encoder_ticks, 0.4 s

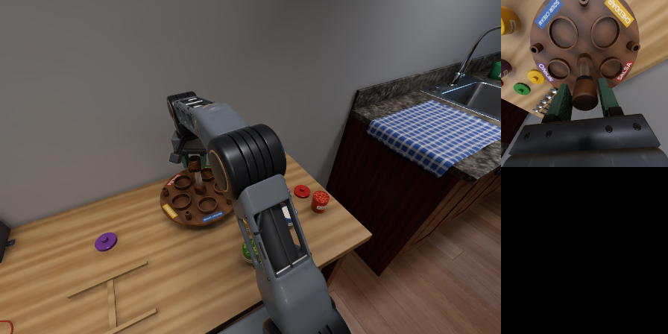R joints -3 33 73 0 75 -150, 593 27 188, -1 0 -100, 45 89 0, 44. Torso joints 475. Base. Camera 15 128 660, 67 -34 -66, -46 -89 0
2015,2423,2875,2051,2897,336,44,475,0,0,2048

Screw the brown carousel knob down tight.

2016,2423,2876,2050,2898,148,26,475,0,0,2048
